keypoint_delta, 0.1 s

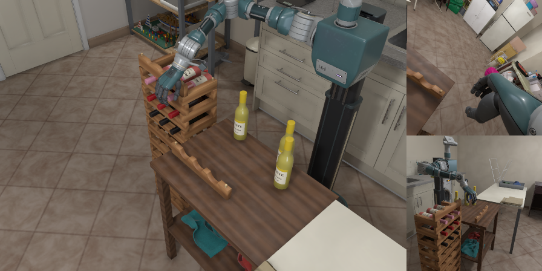R -141 913 1233, -7 100 3, -72 -3 -69, 33, tips 15 23 125, 21 70 125, 4 71 125, -12 72 122, -28 73 109. Base. Camera 1146, -1 67 74, 100 1 0

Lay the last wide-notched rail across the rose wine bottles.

R517525456500500498506501505t500500500i501500499m500500500r500500500l500501500 B500500500
